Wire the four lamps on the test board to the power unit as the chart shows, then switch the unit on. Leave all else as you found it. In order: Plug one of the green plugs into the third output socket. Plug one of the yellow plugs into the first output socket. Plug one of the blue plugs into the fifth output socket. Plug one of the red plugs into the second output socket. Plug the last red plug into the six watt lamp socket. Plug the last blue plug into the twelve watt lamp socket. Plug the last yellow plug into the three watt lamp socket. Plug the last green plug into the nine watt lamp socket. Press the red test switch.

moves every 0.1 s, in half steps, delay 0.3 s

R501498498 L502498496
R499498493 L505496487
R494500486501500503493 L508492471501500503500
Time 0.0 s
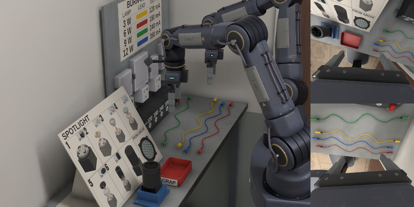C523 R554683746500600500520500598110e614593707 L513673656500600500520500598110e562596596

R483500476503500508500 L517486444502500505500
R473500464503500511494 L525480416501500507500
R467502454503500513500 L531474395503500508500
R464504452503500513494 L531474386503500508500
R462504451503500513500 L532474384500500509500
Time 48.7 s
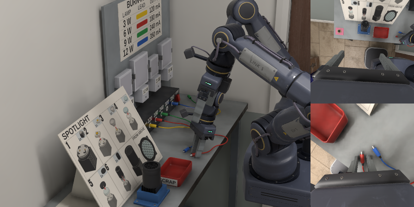C523 R533730672476597491465500594026e575604702 L531649585473596512540499592110e601624532

hold
hold
hold
hold
hold
hold
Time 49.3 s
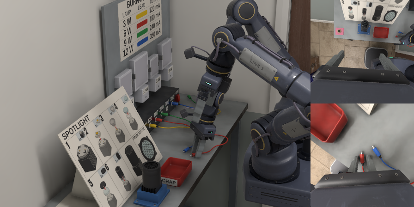C523 R533730672476597491465500594025e575604702 L531649585473596512540499592110e601624532

hold
R503492500
R501480502500502500500
R496458508500510500500
R483438514498518501500
R466426529500528500500
R448426541500534500500
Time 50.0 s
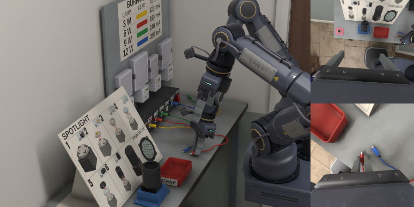C523 R533728672476597492466500594012e576604703 L531649585473596512540499592110e601624532

R434436552500534500500
R422446563500534500500
R414458566500532500500
R414468566500530500500
R408474568500532500500
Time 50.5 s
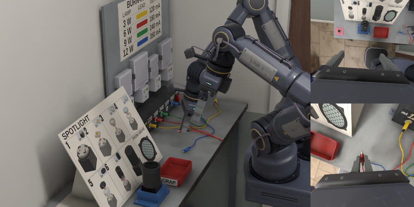C523 R519709682475597498495500600012e585600711 L531649585473596512540499592110e601624532

R410482566501532502500e453536506
R412488562501532502500
R419494555501530502500
R436498541501524502500
R460500526501516502500
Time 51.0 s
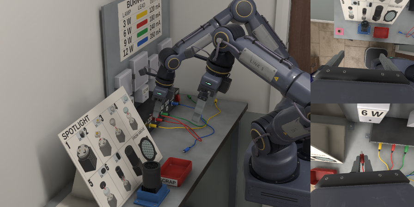C523 R496702698476597505522500598012e576607714 L531649585473595512540500592110e601624532

R482498513
hold
hold
hold
hold
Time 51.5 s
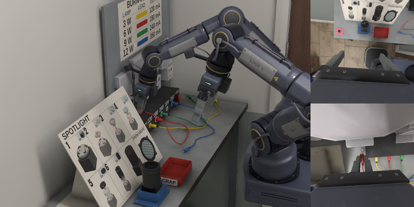C523 R481701708477597510540500592012e566615713 L531649585473596512540500592110e601624532

hold
R500498503
R493498505
R492498506
R490500507
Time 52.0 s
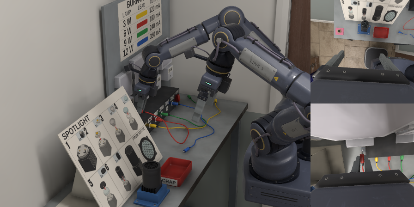C523 R481701708477597510539500592012e567615713 L531649585473596512540499592110e601624532

R490500507
R489498505
R487496506
R484498509498500501500
R483498510
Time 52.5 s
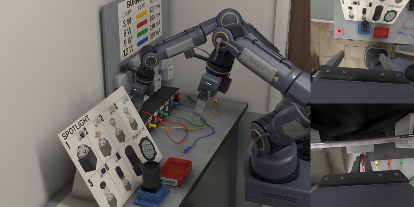C523 R478701709477597510539500592012e565617713 L530649585473596512540500592110e601624532

R483498510
hold
hold
R500498503
R506498501
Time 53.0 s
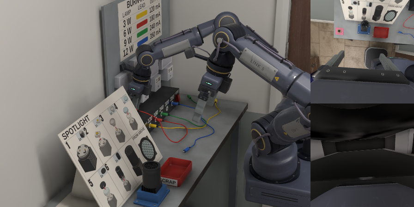C523 R476701710479597509539500592012e562620713 L531649585473595512540500592110e601624532

R507498500
hold
hold
R507498500500500500514
hold
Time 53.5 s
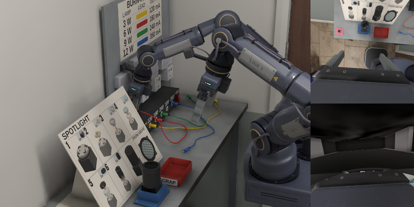C523 R476701710477597509539501592012e563619713 L530649585473596512540499592110e601624532

hold
hold
R503496500
R504490499
R509480496500496500500
R522466489500486500500
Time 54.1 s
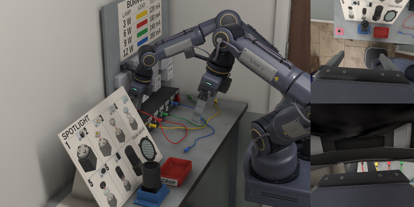C523 R477701710477597509539501592026e564618714 L531649585473596512540499592110e601624532

R533458484500472500500
R551466476500458500500
R568478464500446500500
R582494454500442500500
R592510447500440500500
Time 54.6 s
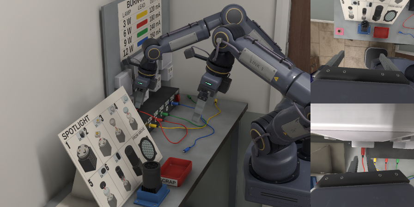C523 R482694707476597506525500597026e568614715 L531649585473596512540499592110e601624532

R597526443500440500500
R599538442499440498500
R594548443499440498500
R586556449500440500500
R572564459500444500500e492516527
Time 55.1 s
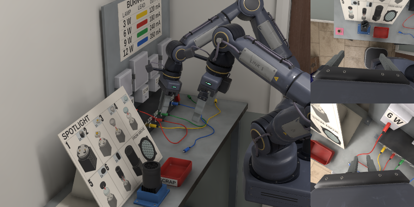C523 R505697693476597493470500595026e584604722 L531649585473596512540499592110e601624532

R554564469497450500500e478526528
R535552480497462500500e477524519
R519536489500476500500e481520511
R509518496500488500500e489512505
hold
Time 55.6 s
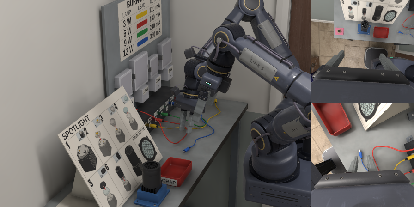C523 R523711682482597482429500570026e585606728 L531649585473596512540500592110e601624532

hold
hold
R500510500
R498524501
R498538501
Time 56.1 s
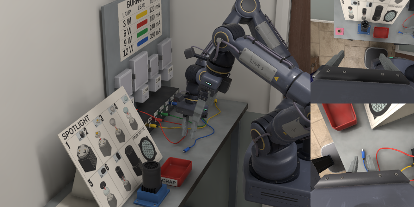C523 R526716681484597480421500562026e583609729 L531649585473596512540500592110e601624532

R498546501
R498544501
R500536500
R500522500
R503512500
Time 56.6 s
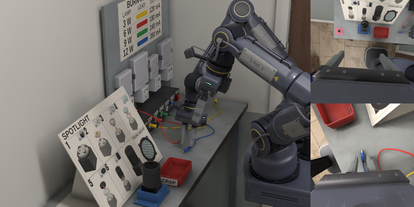C523 R525725681485597480421500562026e577612728 L531649585473596512540500592110e601624532

R501504502
hold
hold
R503498500500498500475
hold
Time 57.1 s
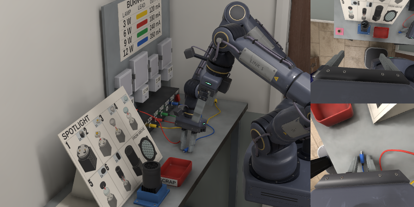C523 R525730681484597480421500562026e573615727 L531649585473596512540500592110e601624532

hold
hold
hold
hold
hold
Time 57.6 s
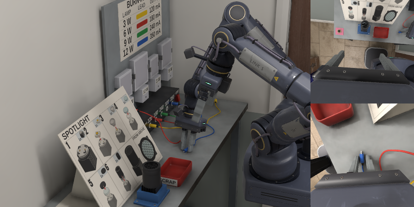C523 R525730681485597480421500561014e573615727 L531649585473596512540500592110e601624532

hold
R503492500
R501482502498504501500
R500464507498512501500
R498448514500522500500
R494438529500536500500
R486434546500546500500
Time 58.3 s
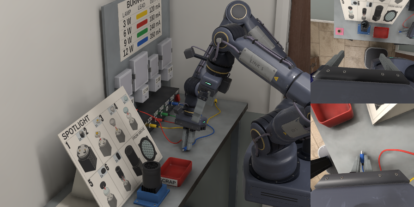C523 R525728681484597479422500563012e575614728 L530649585473596512540499592110e601624532

R479440567500550500500
R472446581500552500500
R465454596500552500500
R461460601500552500500
R456468604500552500500
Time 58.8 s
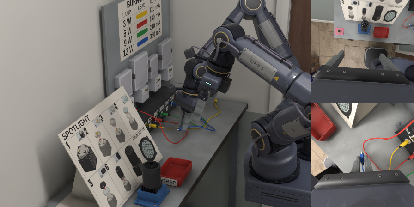C523 R520711694477597487452500588012e587605727 L531649585473596512540499592110e601624532

R455474606501552502500
R454482601501550502500
R453486592500550500500
R451492583500550500500
R454498567501544502500
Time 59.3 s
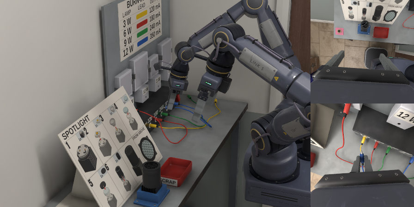C523 R509702721474596499499501600012e590604729 L531649585473596512540500592110e601624532

R464500545503534500500
R474500526503520500500
R490498510501508502500
hold
hold
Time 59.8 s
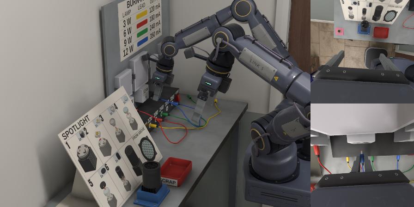C523 R496702739476597509537500593012e581609728 L530649585473596512540500592110e601624532

R501500502500500500500
hold
hold
R498498501
R494498502
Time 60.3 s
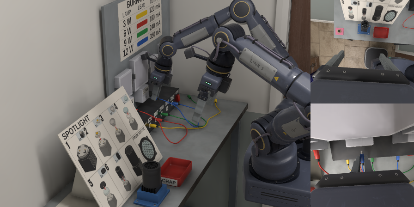C523 R495701740475596510539500592012e580610728 L531649585473596512540500592110e601624532

R491498504
R489498505
R489498505
R489498505
R487498506
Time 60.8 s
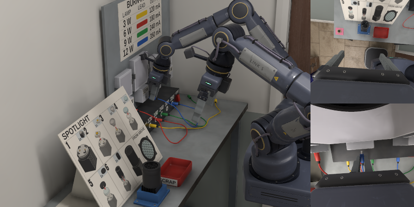C523 R493701741476596510539500592012e578611728 L530649585473596512540500592110e601624532

R484498509500500500500
R483498510
R483498510
R486500508
hold
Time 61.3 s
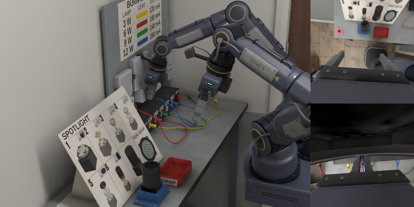C523 R491701742478597509539500592012e576614728 L531649585473595512540500592110e601624532

R498498504
R504498499
R506498498
hold
hold
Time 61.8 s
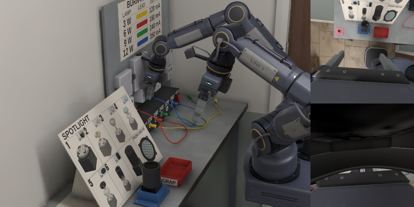C523 R490701742477597510539500592012e575614728 L531649585473595512540500592110e601624532

R504498499500500500514
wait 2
R504498499
R504498499
R504490499
R509482499500504500500
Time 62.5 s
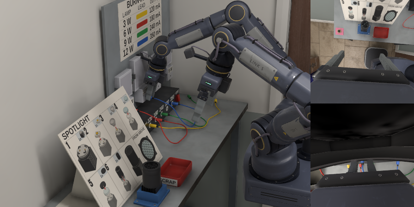C523 R490701742476597510540500592026e576613728 L531649585473596512540500592110e601624532

R521472502500514500500
R536468509500524500500
R556476524500536500500e538470498
R576488542500546500500
R592500560500548500500
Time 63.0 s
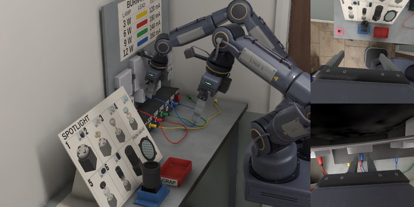C523 R493698742477597511544500590026e578611727 L530649585473596512540500592110e601624532

R596506567500544500500
R597512571500540500500
R598516573500538500500
R599520574499536498500
R600524576500536497500
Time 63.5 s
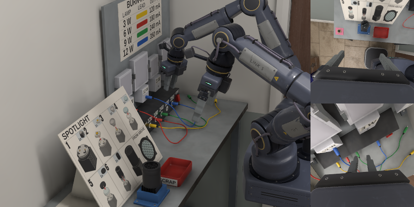C523 R511695753482597519573500569026e591602727 L531649585473596512540500592110e601624532

R595526575502536499500
R595528575500538500500
R595532575500540500500
R591538573500542500500
R578542562500544500500
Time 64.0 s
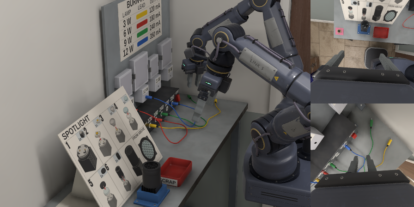C523 R539702775491597524593500536026e601600730 L531649585473596512540500592110e601624532

R567542553500544500500
R545534536502534499500
R528526522502522499500
R511512509500510500500
hold
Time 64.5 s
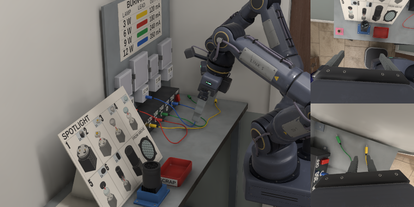C523 R562713793501597525600500496026e601603736 L531649585473596512540500592110e601624532

hold
R500500497
hold
R500510500
R500524500500498500500
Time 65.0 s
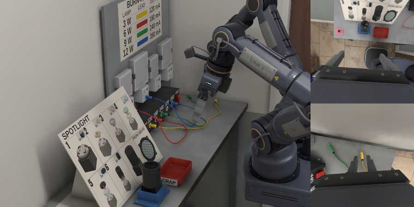C523 R565716797504597525599500485026e599605738 L531649585473596512540500592110e601624532

R499540498500496500500
R499546498503494500500
R500544500
R502536499500498500500
R502524499
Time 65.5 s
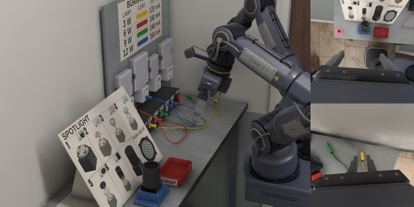C523 R565721796504597525599500487026e596608740 L531649585473596512540500592110e601624532

R500512500
hold
hold
R502500499500500500474
hold
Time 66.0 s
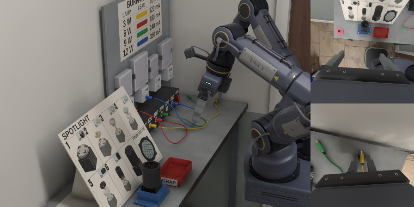C523 R565730796503597526599500489026e592612742 L531649585473596512540500592110e601624532

hold
hold
hold
hold
hold
hold
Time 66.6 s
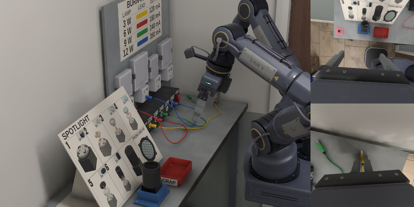C523 R564730796503597526599500489012e592612742 L531649585473596512540500592110e601624532

R503490500500498500500
R502480499500496500500
R494458495501486502500
R484440487500472500500
R465430475500458500500
R446428465500448500500
R428436453500444500500
R412446445498442501500
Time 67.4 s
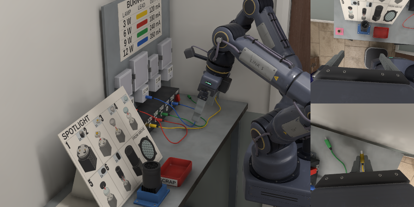C523 R564724796501596527600500497012e597607740 L531649585473596512540500592110e601624532

R398454440497442500500
R395464442499444498500e485508503
R390472441500442500500
R393480449498444501500
R399488461498446501500
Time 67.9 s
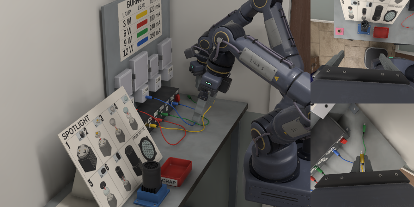C523 R542706782487597522586500551012e602602735 L531649585473596512540500592110e601624532

R412494476500450500500
R436498489501462502500
R460500496500476503500
R483500500500488503500
hold
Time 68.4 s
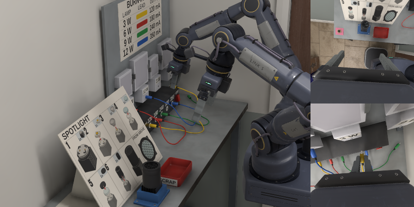C523 R514701770479597513549499587012e592609739 L531649585473596512540500592110e601624532

R503500500500500500500
hold
R500500500
R497498502
R493498505
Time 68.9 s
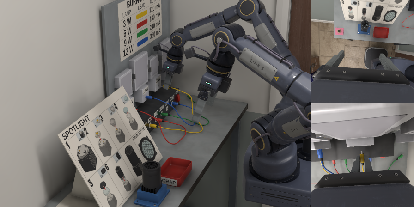C523 R508701769477597510539500592012e590612741 L531649585473596512540500592110e601624532

R492498506
R491498504
R489498505
R487498506
R487500506
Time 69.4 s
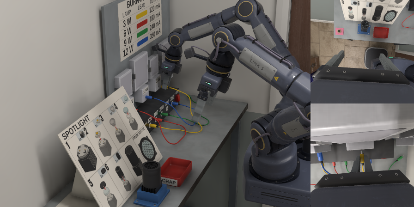C523 R506702771477597510539500592012e588613741 L531649585473596512540500592110e601624532

R486500508500500500500
R484500509
R481500508
R484500509
hold
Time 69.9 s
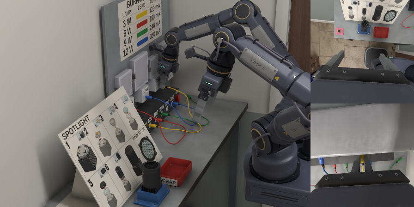C523 R504701771478597509539500592012e585616741 L531649585473595512540500592110e601624532

R497500502
R504500499
R506500498
hold
hold
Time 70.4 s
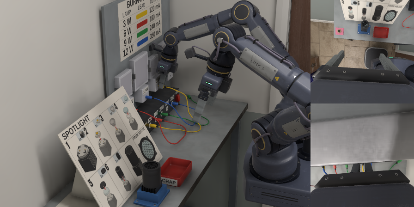C523 R503701772478597510539500592012e584617742 L531649585473596512540500592110e601624532

R503498498500500500514
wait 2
R504498499
R503498500
R504490499
R509482499500504500500
